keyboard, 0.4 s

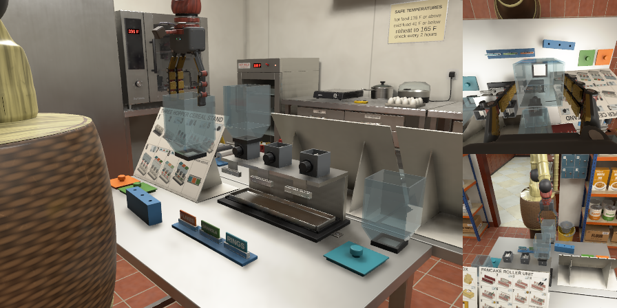R -116 88 974, -3 100 7, -67 -7 74, 99. Base. Camera 435, 0 24 97, 100 2 0

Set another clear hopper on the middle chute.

> d81 r32 s44 i1 x10
